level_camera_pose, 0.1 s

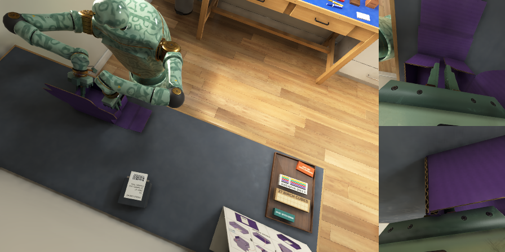R -492 951 549, -18 81 -56, 94 -1 -33, 10. L -275 904 475, -1 100 -1, -36 -2 -93, 15. Base. Camera 1780, 10 92 38, 99 -10 0
R377738387482581444594499467010 L431726369499600499464498407015 B500500500

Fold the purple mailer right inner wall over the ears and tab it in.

R377742387482579441595498469008 L433721368499600500474500403020
